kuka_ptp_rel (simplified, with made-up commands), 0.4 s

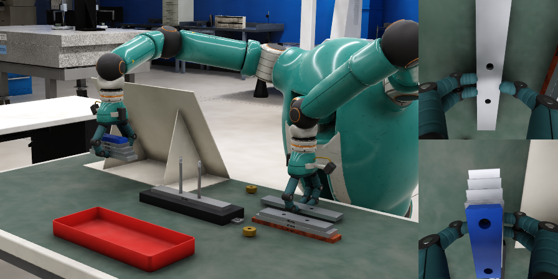R joints 109 63 -94 73 -73 80 21, 589 -284 91, -1 0 -100, -98 -18 1, 29, tips 0 -25 130, 12 22 131, -12 21 130. L joints 121 61 -117 134 -95 54 104, 338 150 6, 0 -1 -100, 98 18 0, 30, tips 0 24 129, 12 -22 130, -12 -22 130. Torso joints 447. Base. Camera 1454 1155 499, -62 -75 -21, -77 64 1

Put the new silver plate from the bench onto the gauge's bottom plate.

R: PTP_REL {A1 -0.05, A2 -0.12, A3 -0.01, A4 -0.20, A5 0.02, A6 0.01, A7 -0.08}
R: GRIP(14.5)
L: PTP_REL {A1 2.24, A2 1.78, A3 1.54, A4 0.59, A5 3.95, A6 1.70, A7 -2.18}
L: GRIP(15.0)
